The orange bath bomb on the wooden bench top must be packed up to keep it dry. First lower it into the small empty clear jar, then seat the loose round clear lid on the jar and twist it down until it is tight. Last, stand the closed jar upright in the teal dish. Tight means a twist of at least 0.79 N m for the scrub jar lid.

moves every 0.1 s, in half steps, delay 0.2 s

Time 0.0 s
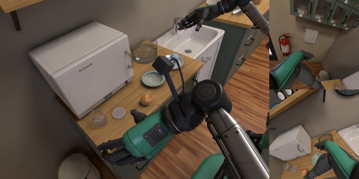C547 R548592429426551456458516589096t515488623i521606624m504606625r487607622l472604602e657620419 L474586297441563551561493579096t515512623i521394624m504394625r487393622l472396602e540569213

hold
R500504500 L500504500
R498518501e514500507 L498518501e510504502
R498536501e521510512 L499534503e515514504
R499550503e519526513 L501548502e515528504
R499554503e518530509 L499554503e517530503
R500548500e512532507 L498548501499500498500e515530504
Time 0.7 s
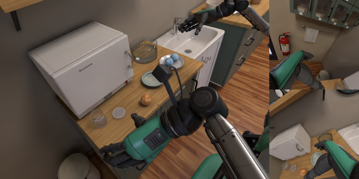C547 R547598429426551456458516589096t515488623i521606624m504606625r487607622l472604602e660621420 L474592297441563551561493579096t515512623i521394624m504394625r487393622l472396602e542570213

R502542499e506534508 L499542498e512534503
R502540499e504534509 L501540497500500500500e512536503
R500538500e503534510 L500538500e512536503
R500538500e503534510 L500538500e513536505
R502534499e503532510 L502536499e517538503
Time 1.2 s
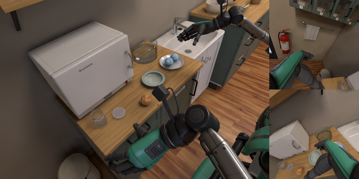C547 R547611430426551456458516589096t515488623i521606624m504606625r487607622l472604602e663631422 L474605298442563551561493579096t515512623i521394624m504394625r487393622l472396602e546579214

R503522496e497530512 L503524496e517540503
R503506496e499514507 L503508496501500502500e514522502
L501498497
hold
hold
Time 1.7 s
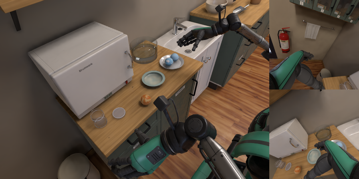C547 R547616429426551456458516589096t515488623i521606624m504606625r487607622l472604602e664639425 L474611297441563551561494579096t515512623i521394624m504394625r487393622l472396602e550589215

hold
hold
L500504504504500498500
L502508513510500493500
L501512526523500487500e487502502
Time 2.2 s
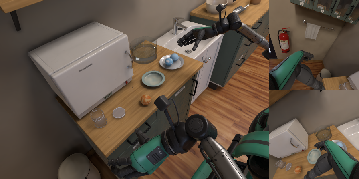C547 R548616429426551456458516589096t515488623i521606624m504606625r487607622l472604602e664638425 L474611297441563551561493579096t515512623i521394624m504394625r487393622l472396602e550588215

R500500500 L501518539534500479500e484502503
L505524553546500471500e476508505
L510524568560498463500e469514506
L516522579570492451500e463516507
L517516587578488441500e457520512
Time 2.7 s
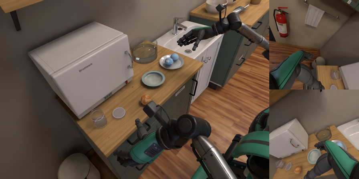C547 R548616429426551456458516589096t515488623i521606624m504606625r487607622l472604602e664638425 L476615308452554569557459571096t515512623i521394624m504394625r487393622l472396602e545589216

L520506592585482428500e453524513
L522494596590474415500e451530513
L516482594593468402500e449534518
L507468590593464389500e448540521
L495458582591460375500e449542522
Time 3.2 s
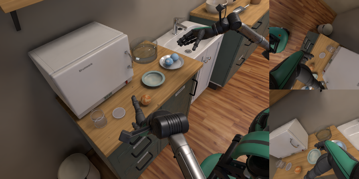C547 R548616429426551456458516589096t515488623i521606624m504606625r487607622l472604602e664638425 L481615334460516590498401517096t515512623i521394624m504394625r487393622l472396602e533595219

L478454570586458364500e450544526
L459452557581458355500e451552528
L437458545580460347500e453558531
L418472533575462342500
L401492521571464342500
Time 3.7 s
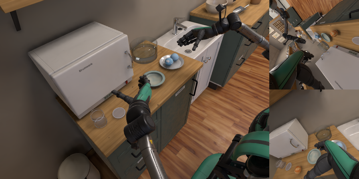C547 R548616429426551456458516589096t515488623i521606624m504606625r487607622l472604602e664638425 L474604352437512577422485439096t515512623i521394624m504394625r487393622l472396602e520606225

L392510512568466346500
L388534503565468349500
L389556495562468355500
L396574492557468364500
L411590489551470376500e487554528
